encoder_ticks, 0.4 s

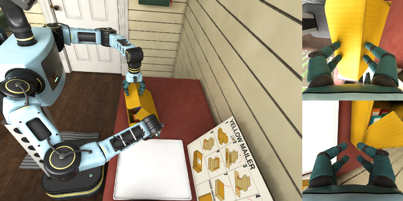R joints 64 54 -72 87 101 -60 -71, 554 -191 901, 18 55 -82, -12 84 53, 20, tips 18 -19 130, 19 17 130, -19 18 130, -19 -17 130. L joints 83 15 -79 86 82 -99 -106, 472 5 979, 0 0 -100, 100 6 0, 56, tips 18 36 131, 19 -36 131, -19 -36 131, -19 36 131. Torso joints 698. Base. Camera 419 -695 1594, 15 70 -69, 99 -14 8
2776,2664,1227,3036,3194,1364,1243,20,18,-19,130,19,17,130,-19,18,130,-19,-17,130,2992,2218,1149,3031,2984,925,837,56,18,36,131,19,-36,131,-19,-36,131,-19,36,131,698,0,0,2048

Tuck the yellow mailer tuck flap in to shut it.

2777,2466,1226,2765,3282,1239,1156,23,18,-20,131,19,20,131,-19,20,131,-19,-20,131,2992,2218,1149,3034,2985,924,839,56,18,36,131,19,-35,131,-19,-36,131,-19,36,131,698,0,0,2048
